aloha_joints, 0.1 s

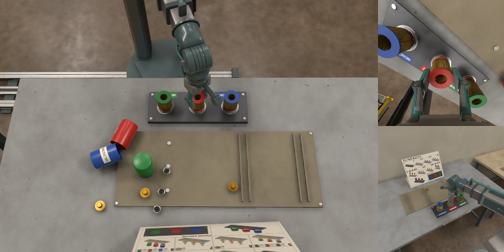R joints -19 86 43 38 0 -87 -21, 560 173 71, 0 0 -100, 64 -77 0, 48. Torso joints 698. Base. Camera 1167 167 1167, -42 -2 -91, 0 100 -2
[-0.325, 1.509, 0.043, 0.038, 0.004, -1.511, -0.375, 0.50, 0.698, 0.000, 0.000, 0.000]

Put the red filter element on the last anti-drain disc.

[-0.325, 1.508, 0.043, 0.038, 0.003, -1.510, -0.374, 0.62, 0.698, 0.000, 0.000, 0.000]
